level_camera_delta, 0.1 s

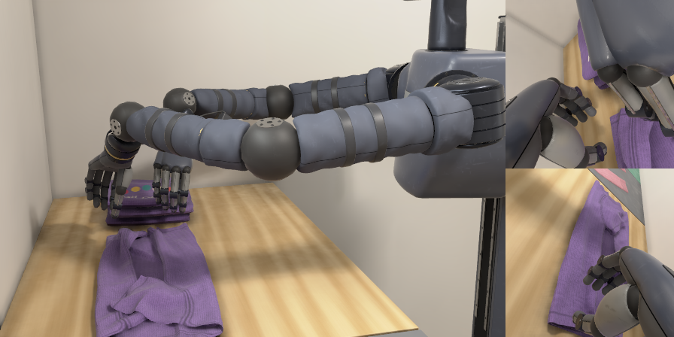R -159 352 1175, -9 100 -2, 7 -1 -100, 37, tips 15 21 124, 21 73 125, 4 73 125, -13 73 121, -28 75 109. L -292 348 1140, -20 98 -5, 40 4 -91, 37, tips 15 -21 124, 21 -73 125, 4 -73 125, -13 -74 122, -28 -76 109. Base. Camera 1226, 0 23 97, 100 2 0

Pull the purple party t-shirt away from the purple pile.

R501499520500504499499t500500500i500500500m500500500r500500500l500500500 L500500526500504500501t500500500i500501500m500500500r500500500l500500500 B500500516
